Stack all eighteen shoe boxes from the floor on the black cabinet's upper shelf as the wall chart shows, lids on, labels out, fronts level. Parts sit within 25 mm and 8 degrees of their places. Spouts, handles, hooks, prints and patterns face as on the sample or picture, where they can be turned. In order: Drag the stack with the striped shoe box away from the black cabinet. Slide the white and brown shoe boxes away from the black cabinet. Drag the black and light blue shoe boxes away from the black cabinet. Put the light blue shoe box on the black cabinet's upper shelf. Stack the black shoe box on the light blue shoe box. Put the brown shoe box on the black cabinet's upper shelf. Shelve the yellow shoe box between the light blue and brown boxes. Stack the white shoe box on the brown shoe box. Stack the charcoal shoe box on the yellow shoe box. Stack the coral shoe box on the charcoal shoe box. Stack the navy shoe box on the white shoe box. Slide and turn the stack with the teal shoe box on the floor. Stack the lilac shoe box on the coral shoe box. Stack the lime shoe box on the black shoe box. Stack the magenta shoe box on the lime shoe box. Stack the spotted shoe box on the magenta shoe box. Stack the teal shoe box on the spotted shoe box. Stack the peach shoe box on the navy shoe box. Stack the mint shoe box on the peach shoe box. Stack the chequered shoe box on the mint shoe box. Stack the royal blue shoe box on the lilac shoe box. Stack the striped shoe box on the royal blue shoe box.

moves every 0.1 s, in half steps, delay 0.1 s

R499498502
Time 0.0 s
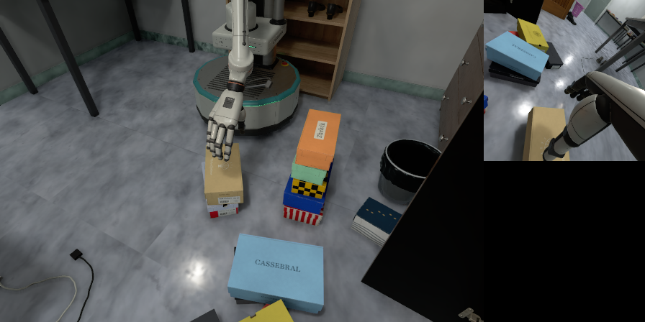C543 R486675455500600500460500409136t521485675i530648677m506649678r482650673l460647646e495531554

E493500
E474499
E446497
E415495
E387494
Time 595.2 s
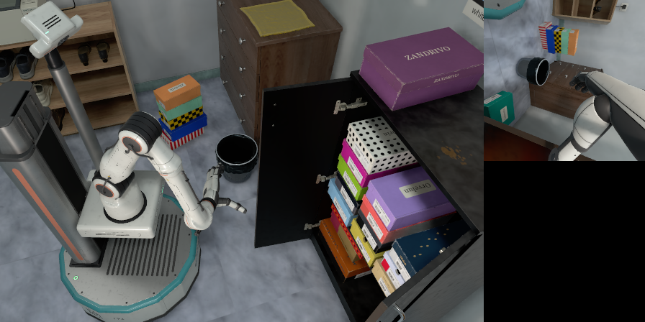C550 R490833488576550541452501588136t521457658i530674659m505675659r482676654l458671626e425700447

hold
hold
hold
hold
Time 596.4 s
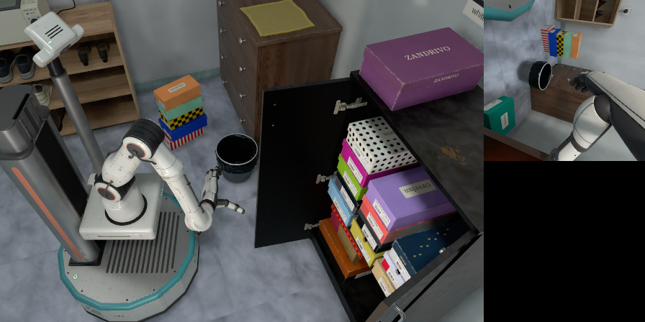C550 R489845491575550543451500587136t521457658i530674659m505675659r482676654l458671626e426710448

R498540501e498540501
R498538501e498540501
R500540500e500540500
R499542498e500542500
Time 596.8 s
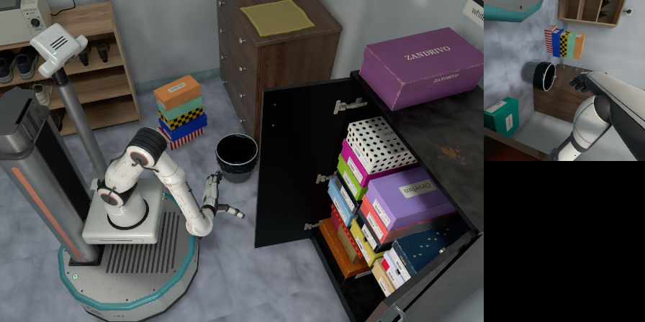C550 R489854491575550543451500587136t521457658i530674659m505675659r482676654l458671626e426720448

R499540498e498542501
R500542500e500542500
R500540500e498540501
R498540501e496540502
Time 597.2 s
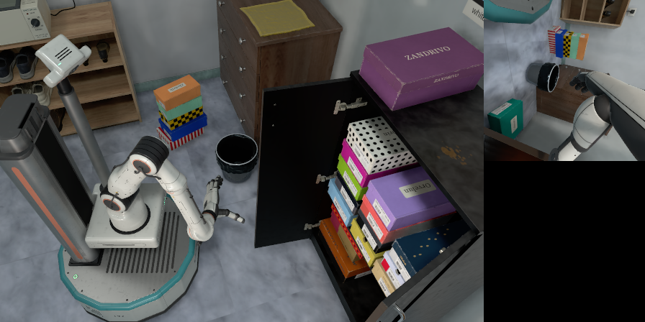C550 R489864491575550543451500587136t521457658i530674659m505675659r482676654l458671626e426729448

R498540501e498540501
R500540500e500542500
R500536500e496540502
R499528498e486532504
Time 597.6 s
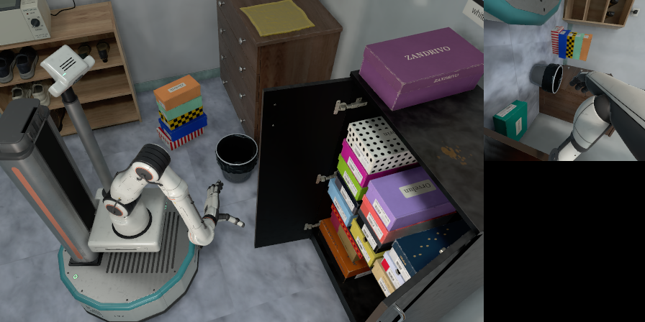C550 R489873491575550543451500587136t521457658i530674659m505675659r482676654l458671626e426738448

R499518498e488522503
R500504500e496506502
hold
hold
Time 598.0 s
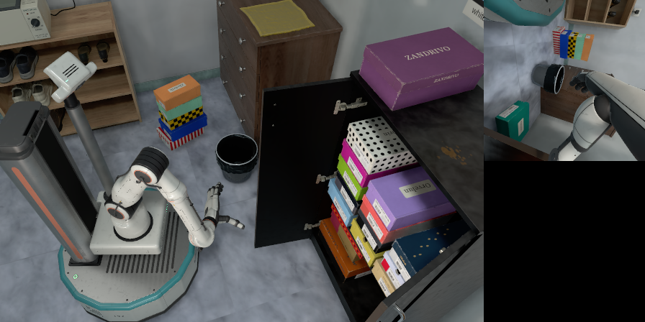C550 R489876491575550543451500587136t521457658i530674659m505675659r482676654l458671626e424743449

hold
hold
R501508515501500502500
R502516532504498503500
R502528552504496505500
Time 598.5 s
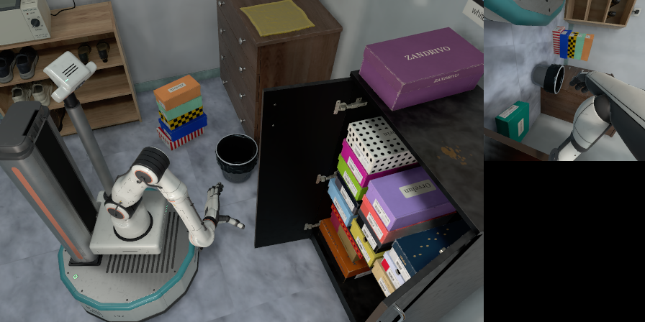C550 R489876492575550543451500587136t521457658i530674659m505675659r482676654l458671626e425743449

R503536567505496506500
R502548579507496506500
R500556584507496506500
R500560584505498506500
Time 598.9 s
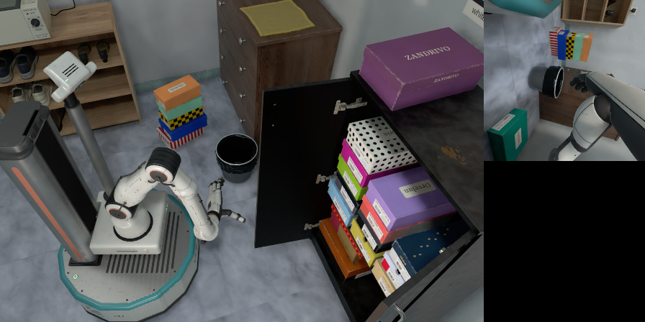C550 R490885506572552546449495586136t521457658i530674659m505675659r482676654l458671626e436749454

R503564581503500507500
R505570575503500505500
R507574572502502504500
R512580567499504503500
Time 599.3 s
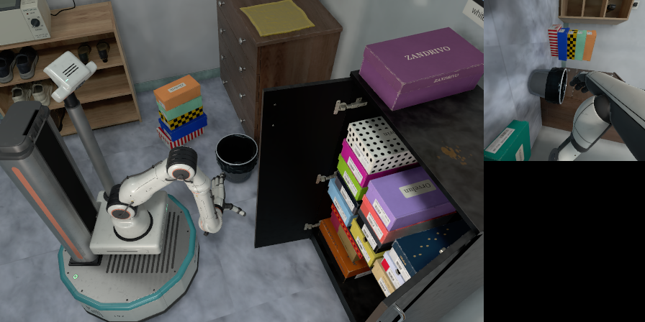C550 R491899524569555547449490586136t521457658i530674659m505675659r482676654l458671626e449761466

R518584562499506503500
R525584552497510499500
R533586546496512497500
R542584538496514495500
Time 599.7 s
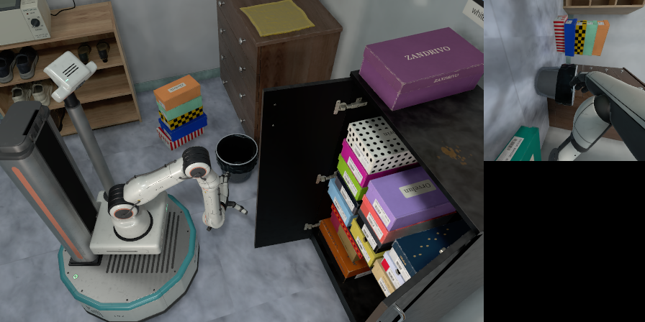C550 R495917537571557542455491589136t521457658i530674659m505675659r482676654l458671626e458777480

R549584528497518493500
R557578517497520493500
R563576508496522491500
R567570501498522490500
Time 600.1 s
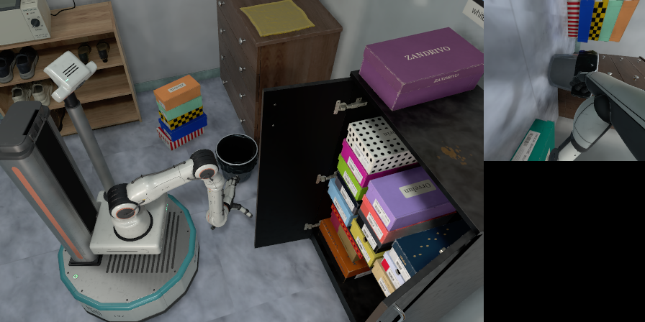C550 R506936543578555530466496594136t521457658i530674659m505675659r482676654l459671626e463795491

R565564498498520490500
R564554496498514492500
R558546497500510496500
R551540500
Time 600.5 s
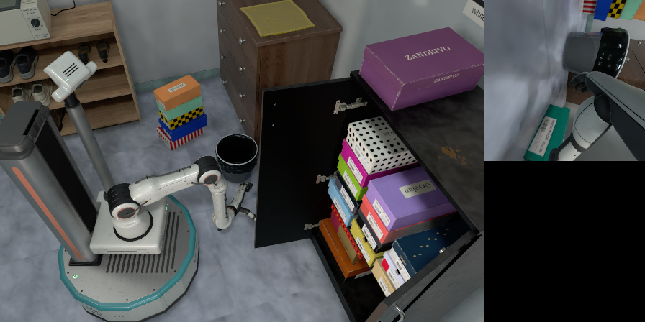C550 R521950543584551518480500598136t521457658i530674659m505675659r482676654l459671626e465811495

R542532504499502498500
R532524502
R522516500
R511506499
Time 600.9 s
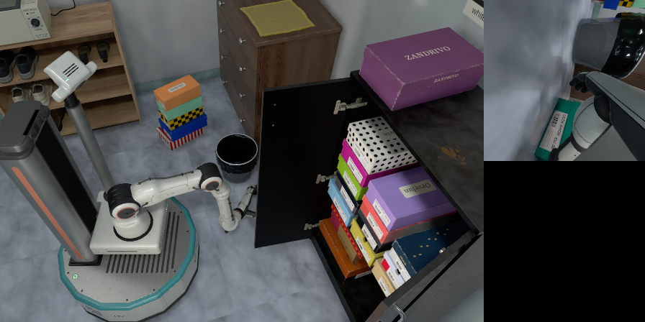C550 R530958543585550515482500598136t521457658i530674659m505675659r482676654l458671626e465820495

hold
R500498500
hold
hold
R510504502
